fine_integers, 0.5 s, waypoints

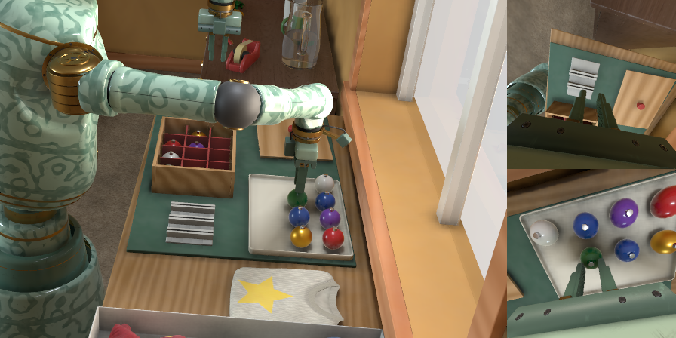R 593 -232 839, 0 0 -100, -28 -96 0, 24. L 511 239 958, 0 0 -100, 96 -28 0, 20. Base. Camera -31 -1631 1768, 29 81 -51, 95 -29 9
59273,-23179,83877,31076,-4462,-53,2447,51055,23865,95801,25153,18821,-56,2042,0,0,0

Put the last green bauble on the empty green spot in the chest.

59254,-23183,83071,31074,-4463,-48,747,51050,23869,95807,25150,18822,-54,2042,-1,8,1
